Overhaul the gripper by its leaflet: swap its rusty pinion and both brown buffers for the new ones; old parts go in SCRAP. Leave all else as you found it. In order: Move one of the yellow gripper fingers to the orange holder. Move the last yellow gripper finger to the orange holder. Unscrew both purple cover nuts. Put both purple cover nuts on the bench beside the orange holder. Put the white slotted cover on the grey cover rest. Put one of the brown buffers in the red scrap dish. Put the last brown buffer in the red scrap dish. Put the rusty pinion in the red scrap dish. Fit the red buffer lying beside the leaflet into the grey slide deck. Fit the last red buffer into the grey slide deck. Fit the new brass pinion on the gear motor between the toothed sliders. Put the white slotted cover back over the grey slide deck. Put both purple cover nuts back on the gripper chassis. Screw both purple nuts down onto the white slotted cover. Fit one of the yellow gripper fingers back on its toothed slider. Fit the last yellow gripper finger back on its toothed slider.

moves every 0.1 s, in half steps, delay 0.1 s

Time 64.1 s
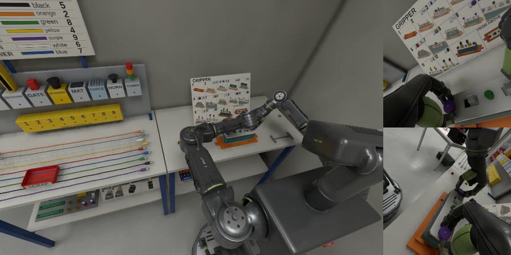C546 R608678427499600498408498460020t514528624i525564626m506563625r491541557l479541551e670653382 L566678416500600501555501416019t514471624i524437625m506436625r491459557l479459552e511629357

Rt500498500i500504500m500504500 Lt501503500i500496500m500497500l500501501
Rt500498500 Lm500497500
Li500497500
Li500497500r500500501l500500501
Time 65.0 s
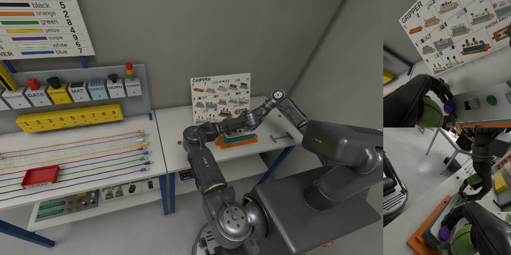C546 R608678427499600499410499456027t514526624i524568626m506567625r491539561l479539555e668652383 L566678416499600501559501419027t514475624i524432625m506432625r491461563l478460556e514629358

Rr499500502 Li499501500l500500502
Lr499500502
Rr500500502l500500502 Ll501501502
R498498498500520500500 L498496498500520500500r500499501l501501501
R501498496498564498500l500500502 L498496498500562500500e448492482
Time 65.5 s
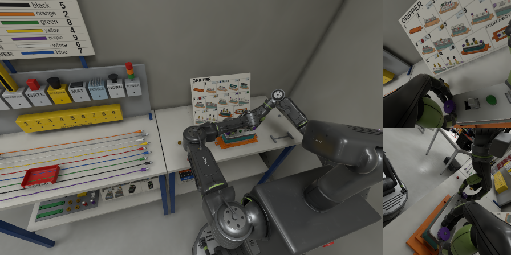C546 R608678427499600499410499456027t515526624i524568626m507568625r490540565l479539557e668652383 L566678416499600500559501419026t515474624i524433625m506432625r490461566l478460559e514629358

R501496496500598498500 L496496497500596500500
R501496496500610498500 L497496495500610500500
R499498496500606498500 L496498497500606500500t499500500e434498466
R498498498502594500500 L498498500502596500500e455486475
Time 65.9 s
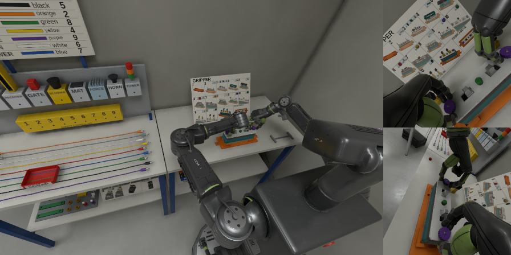C546 R608678427500600499401500517027t515526624i524568626m506568625r490540566l478539559e680656376 L566678415499600500501500400026t516474624i523433625m506432625r490460566l479461560e500629352

R498498498502586500500 L498496500502586498500
R500498498500582500500 L498496500500582498500
R498498498500582498500 L498498498498580500500
R498496498500580498500t500505500i500493499m500496500 L498498498500580500500t500495500i500504500m500504500
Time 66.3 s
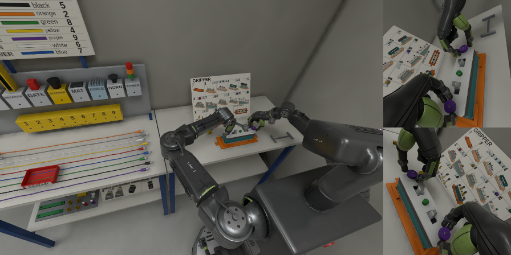C546 R608678427499600499428500569027t515526624i524568626m506568625r490540566l478539559e685657372 L566678416499600501445500417026t515474624i523433625m506432625r490460566l479461560e493628348

R498496498500582498500 L498500498500582498500
R498496498500584498500t500505500i500494500m500496501 L498500498500584500500t500495500i500504500m500505500e547538523
R499496496500572498500t500499500i499500500m500496501 L500498498500572500500t500498500i501500500m501500500
R499496496500540498500t501505499i499498499m500499499 L501500496500540500500t500494498i500503499m500502499r500500499l500500499
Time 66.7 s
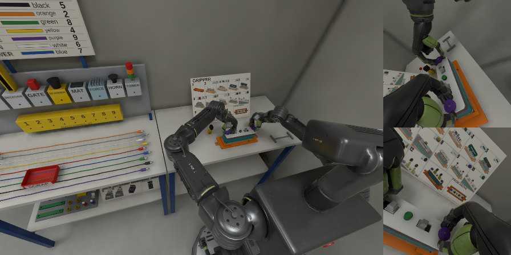C546 R608678427499600499488501599022t514528625i524564626m507565625r490540566l478539559e676660376 L566678416499600501404499470022t515472625i524434626m506435625r490460566l479461560e499635351

R499498496498498498500t502510497i499495498m500497498r500501498l501500498 L499498496500498500500t501489496i499505498m500503498r500500497l500500498
R500498498498452500500t502512497r500500497 L499498496500454500500t501486496i499506498m500505498l501500497
R500498498500422502500t502510497m500496498l501500497 L500496498502424500500r500500497
R500498498500416502500t500510497i499494498r500500497 L500494498502416500500m500505498r500500497l501499497
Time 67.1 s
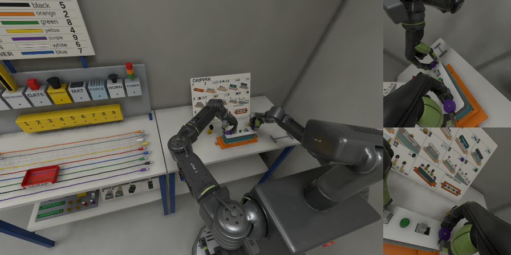C546 R608678427500600498490502600020t515529624i524564625m507564625r490540564l479539558e675660376 L566678416499600500404499473020t514470624i524436625m506436625r491460564l479461558e500636351

R500498500500420502500t500511497i499493498m499495498r500500497l501500497 L500494498502420498500e472468486
R498498500500422502500t500512497i499492498 L500496500502424498500r499500497l500500498
R498498498499420504500r500500497l500500498 L500496500500422498500r499500497l500500498
R500498498499418504500l500500498 L500494500500418498500
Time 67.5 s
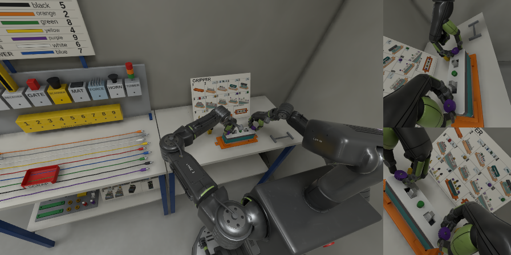C546 R608678426500600498435502576019t516529624i524563625m506564625r491540561l480539555e684657373 L566678416499600501436500423019t514470624i524436625m506436625r490460561l479460555e493630348

R498498500500414502500t499512497r499500497l500500498 L500496500500412498500t503487497r500499497l500499498e530486518
R498498500500402502500 L500496500500402498500
R498498498499392504500 L500496500500392500500e569488536
R498496498499388504500r500501499l500501499 L500496500502388500500t503487496r500499499l500499499
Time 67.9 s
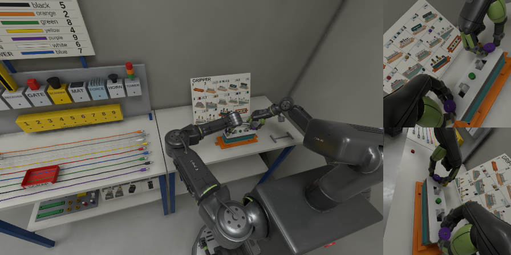C546 R608678427500600498402501520019t515529624i524563625m505563625r490540558l479539553e681654376 L566678415500600500497500400019t515471624i524436625m506436625r490459558l479460552e499628351

R498496498502402502500t500508498i499496499m500497499 L498494500502400502500t502491498i499503499m500503499
R496496497502444500500t500502500i500499500m500499500r500501500l501500500 L498494500500442502500t501498500i500501500m500501500l500500501
R497496495500496498500t500498500i500502500m500501500r500499501l500499501 L498496498500494502500t500501500i500498500m500498500r500501500l500501501
R499498496500552498500t500497500i500503500m500503500 L499496496498552500500t501502500i500497500m500497500
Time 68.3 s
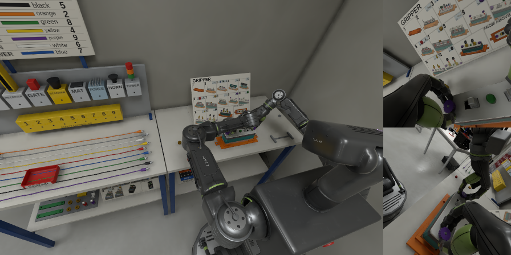C546 R608678427499600499410499457020t515529624i524563626m505564625r490540557l479540552e668651383 L566678416499600501558501419020t514472625i524437625m506436625r490459557l478459552e514628358

R500500498500592498500 L496498497498592500500e423496471
R500498498500606498500 L497500495498606502500i500499500m500499500
R498496498502606498500i500502500r500500501l501500501 L497500495500606502500
R498500498500596498500r500500502l500500503e528526472 L498500498500596500500e449494472
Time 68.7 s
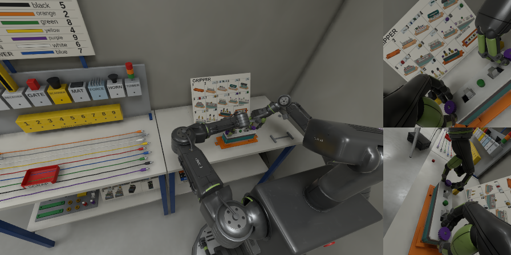C546 R608677427500600499401500512026t515526624i524566626m505566625r490539558l478539553e680654377 L566677416499600501506501400026t515474625i524434625m506433625r490460557l478460552e501627353

R498498498500586500500m501501500r500501505e505532482 L498498498500588500500r500500502l501500502
R500498498500582500500l500499503 L498498500498582500500i500499501r500499505
R500496498500580498500r500500503l501500502 L498498500498580498500l501501505
R499498496500578498500r500500502 L498498498498578498500m500499501r500500503
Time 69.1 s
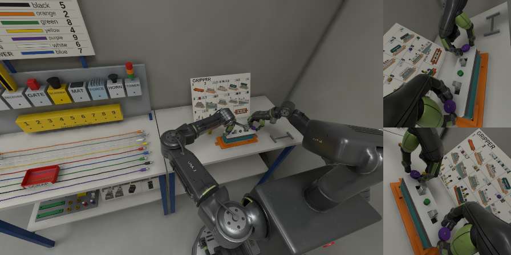C546 R608678427499600499430500571027t515526624i524568626m506567625r490540563l478539556e683659372 L566678416498600501442500418025t515474625i524434625m506433625r490460559l479460554e494627348

R496498497500580498500t500505500i499494500m500496501r500500503l500501503 L496498497500578500500t500496500i500505500m500504501r500501505l500501505
R498498498500582498500 L499498496500582500500t500498500i500506500
R499496496501580496500t500505500i500494500m500495500l500500502 L501500496500582500500i500506500m500506500
R499496496501554496500t501502499i500497499m500498499 L501500496500554500500t500497499i499502499m500502499
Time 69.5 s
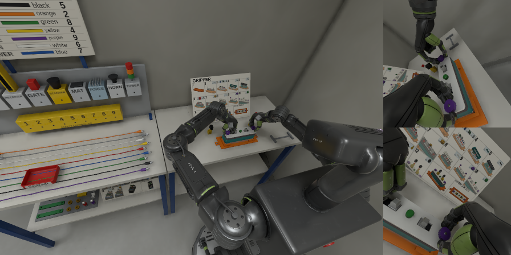C546 R608678427498600499482501598023t515527625i524565626m506565626r490540566l479539559e676662375 L566678416499600501406499465022t515472625i524435626m506435626r490460565l479461559e498633350

R498498498500516498500t501506498i499495498m500497498r500500499 L499500496500516500500t501491497i499503498m500503498r500500499l500500499
R498498498500470500500t502511497i499494498m500495498r500500497l500500497 L496498497500470500500t501485496i499504498m500504498r500500497l501500497
R499498496498432500500t502515496i499493498m500494498l501500497 L496498497500432500500t501484496i499506498m500506498
R498496498500416502500r500500497 L498496498502418500500t501486497r500500497l501499497
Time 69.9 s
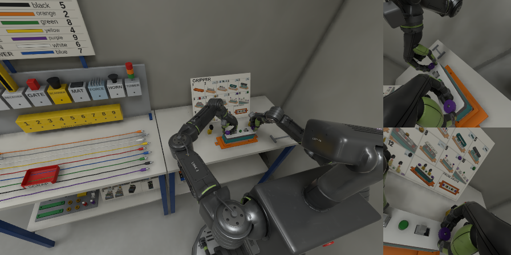C546 R608678427499600499496501600020t515528624i524563625m506564625r490540565l479539559e673662376 L566678416499600500402499478020t515471624i524436625m506436625r490460565l479461559e501634352

R498498498500418502500t501513497r500500497l501501497 L500496498502418498500t502487497i499507499r500500497l501500497
R498498498500422502500r500500497 L500496500502422498500i499507498m499507497
R498498498500422502500r500500497 L498496500500422498500r500500497l500500498
R498498498499420504500r500500497l500500498 L498496500500418498500
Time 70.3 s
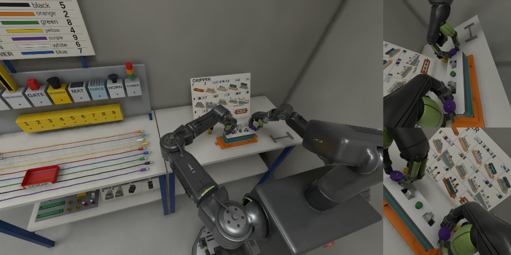C546 R608678427500600499440501580019t515529624i524563626m507564625r491540561l479540555e682659373 L566678416499600501432500427019t514471624i524437625m506436626r491460561l480461555e493629348

R498498498500418502500 L500496500502416498500m500505498r500499497l500500498
R498498498500408502500r500501498l500500498 L500496498502408500500e541484524
R498498498500394502500 L498496500500396500500t503486496l500499498
R498498498500390502500 L500496500500390498500r499499499
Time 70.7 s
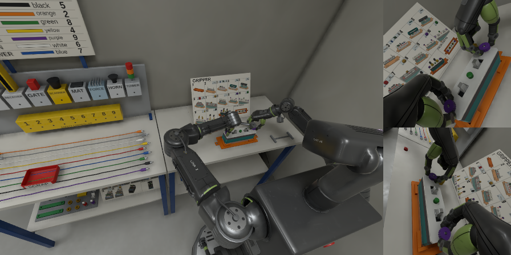C546 R608678427500600499404500528019t515529624i524563626m507564625r491540558l479540553e681657375 L566678415499600501489501401019t514471624i524437625m506437625r491460558l479461553e498625351

R497496495500390502500t501511497i498494498r499501499l500501499 L498496500500390498500t503488497i499505499e590502537
R497496495500426502500t500505499i499497499m500498499r500500499 L498496498500424500500t501495499i499502500m500502500
R498496498500470502500t500499500i500501500m500501500r500499500l500500501 Lt500501500i500499500m500499500r501501501l500501501
R499496496t500498500i501503500m500503500l500499501 L498496498500494502500t501502500i500496500m500497500
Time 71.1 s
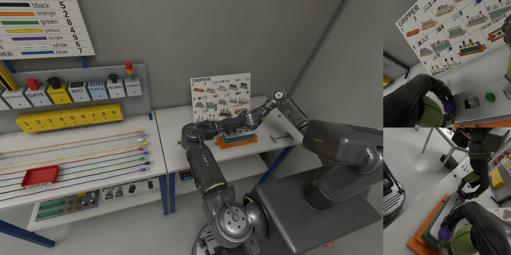C546 R608678427499600498409498458020t515528625i524563625m507563625r490541557l479541552e668652383 L566678416500600501557501418019t513472625i524438625m506437625r490459557l479460552e513625358

Rt500497500i500504500m500504500r500500501 Lt501502500m500496500
Ri500503500 Lt501501500m500497500
hold
Ri500501500
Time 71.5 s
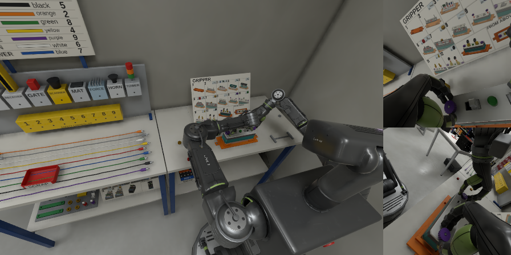C546 R608678427499600498410498456027t515525625i524567626m507568625r491540558l478540553e667652383 L566678416499600501559501419026t514475625i524434625m506433625r491460558l478461553e514625358

Rt500501500r500500502l501499503
R498498498502518498500 L501498496500518500500
R500498500503562496500r499501505 L501498496500560498500
R502496500503598496500r499500504l500500502 L497498495500596498500i500499500r499500502l501500502e418498470
R500496498502610498500r500500504 L497498495500610500500r499500504l501501502
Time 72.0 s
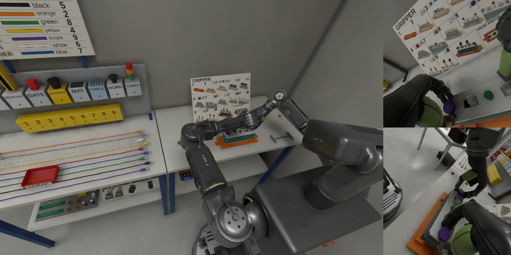C546 R608678427500600499403500475027t515526625i524568626m507568625r490540561l479539555e672654381 L566678416499600501542501409026t514475625i524434625m506433625r491460558l478461553e509625356

R499496496502606500500r500500502l500500502 L497496495500606500500r499501503l501501503e432500466
R498498498502594500500r500500502e525506481 L498498498500594500500t501499500r500500502l500500502e453494473
R498498498502584500500l500500502 L498498500500586498500r500500502l500500502
R500500498500580500500 L498500500500580498500r500500502l500500502
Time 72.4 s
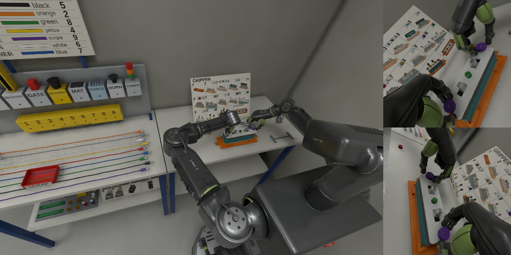C546 R608677427501600500413501549027t515526625i524568626m507568625r490540565l479539558e683656373 L566678415499600500467500405027t514475625i524433625m506433625r490460562l479462556e495624349

R500498498500578500500r500500501 L498498500500578498500i499500500r500500502
R496496497500578500500t500502500i499498500m500499500l500500501 L498498498500578500500t500498500i499501500m501501500r500500503l500499503
R497496495500578498500t500506500i499494500m500495500 L498498498500578500500t500494500i500505500m501505500
R499498496500582498500t500503500 L500498498500582500500m500505500e545554521
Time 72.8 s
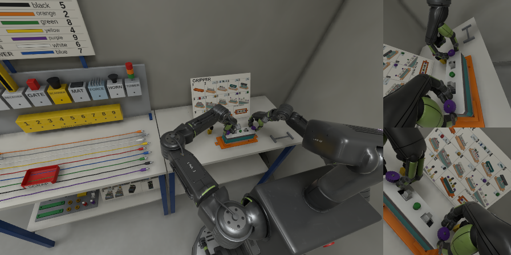C546 R608678427499600499456501590027t515526625i524568626m507568625r490540566l478539559e682659373 L566678415499600500420499440025t515474625i524433625m506433625r490460564l479461558e494629349

R498496498502580498500t500500499i500494500m500495500 L498498498500580498500t500499500i500505500m500502500
R498496498500550498500t501504499i500498499m500499499 L499500496500550498500t500495498i499501499m500501499e540528516
R498498498500510498500t502510498i500497499m500498499r500500499l501500499 L499498496502512500500t500489497i499502499m500503498r500499499l500500498
R499498496500464500500t502516497i499496498m499496498r500500497l501501497 L499498496502466502500t501484496i499504499m500505498r500500497
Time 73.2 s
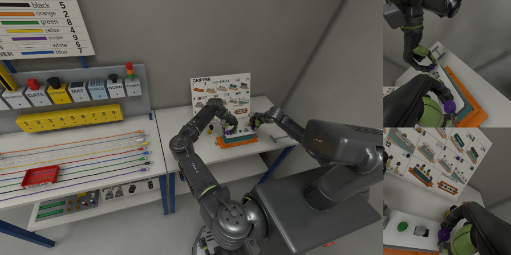C546 R608677427499600500506500600022t514526625i524563626m507564626r490540566l478539559e672661377 L566678416501600500401501487021t515473625i524436626m506436626r490460566l479461560e503637353

R500498498498430500500t501513497 L500498498500430500500t501485496i499506499m500506498l501500497
R500498500498416500500t501513496i499495498m500495498r500500497 L500496498500416500500i499506498r500500497
R500498500500416502500t500513496i499493498r500500497l501500498 L500496500502418500500m499507498r500500497l501499498e464466483
R500498500500418502500t500515496m500494498l501500498 L500496500502420498500r500500497l500500498
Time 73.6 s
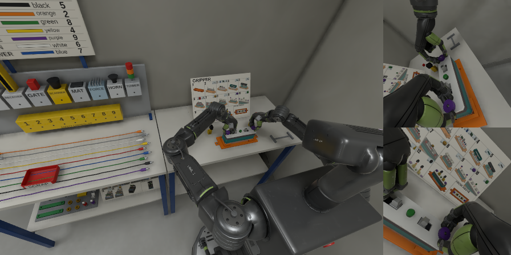C546 R608677427500600499465501594020t516529625i524564625m506564625r490540563l479540557e680659374 L566678415499600500414500448019t514470624i524436625m507435625r490460563l479461557e496636349

R500498500500418502500r500500497l500500498 L500496500500418498500r500500497l500500498e494466499
R500498500500418502500t500514496r500500497l500500498 L498496500500418498500
R498498500499416504500l500500498 L498496500500416498500r500499497l500499498
R498498500498404502500i499492498r500501497l500501498 L500496500500404498500
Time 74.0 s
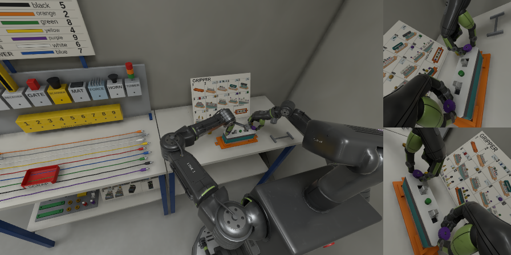C546 R608677427501600499417501556020t516529624i524564625m506564625r490540560l479540554e684656373 L566678415500600501459500409019t515470624i524436625m506436625r491460560l479460555e494629348

R498498500498394502500 L500496500500392500500e567490536
R498498498500388502500 L498496500500388500500r499499498l500499498
R498496498499394504500t500510497i499494498m500496498 L498496500500396500500t501490497i499504499m500505498r500499499
R496496497500434502500t500503499i499498499m500498499 L498496498500434500500t500496499i500501499m500501499r500500501l501500500
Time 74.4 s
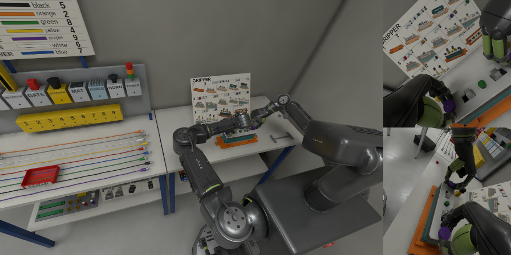C546 R608678427500600500401500485019t516530624i524564626m506564625r490541557l478541552e675654380 L566678415500600501533501406019t515471625i524436625m506436625r490459557l479459553e507628355

R496496497500484500500t500499500i500501500m500501500r500500501 L498496498500484500500t500501500i500498500m500499500l500501501
R499498496500542498500t500497500i500503500m500503500 L497496495500542502500t501502500i500496500m500496500r500501501e467494489
R498498498500586498500i500503500m500503500 L496496497500586502500t501502500m500497500
R498498498500604500500 L498498498500606500500i500499500e422498466
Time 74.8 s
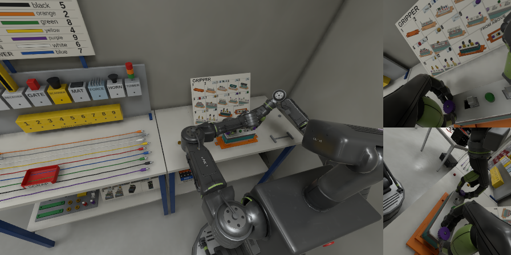C546 R608678427500600500405500470023t516527624i524566625m506565625r490541558l478541552e672652382 L566678416500600501547501412023t515473625i524435625m506435625r491459558l478459553e510629357

R498498498502606500500l500500501 L499500496498608500500
R498498498502598500500r500500502l500499502e535522469 L499500496500600500500e446494470
R499498496500588500500r500500503l501498503e509532481 L498500498500588500500r500500502l500500502
R500496498500584500500r500500504l501498503 L498498500500584500500i500499501l500500503
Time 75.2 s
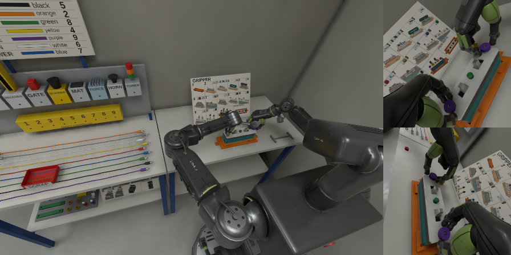C546 R608678427500600500410500544026t515526624i524568625m506567625r490541559l478540553e683656373 L566678415499600500473500404026t515474625i523434625m506433625r491460558l478459553e496628350

R500496498500582498500 L498496498500582498500r500499504
R498498498500580498500r500500503l500500502 L498498498500580498500r500500504l500500503
R496498497500582498500t499504500i500495500m500495500r500499504l500501504 L498498498498582498500t500494500i500506500m501505500r499500506l501501504
R499496496500584498500 L500500498500584500500
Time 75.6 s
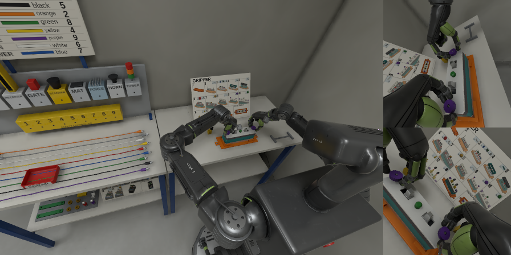C546 R608678427500600499452501588026t516526624i524568625m506567625r490541563l479538556e681660373 L566678416499600501422500437027t515474625i524433626m506433625r491459562l478460556e494630348

R499496496502582498500t500505500i500495500m500495500l500500502 L500500498500584500500t500494500i500506500m500505500e557532526
R498496498500556498500t501501500i499499500m500499500 L501500496500556498500t500497499i500502499m500501499
R498498498t502506499i499497499m500497499r500500499l500500499 L499500496t500491497i499504498m500503498r500500498l500500499
R499498496500474498500t502512497i499495498m500495498r500500497l501500497 L499498496502474502500t500485496i499505498m500504498r500500497l500500497
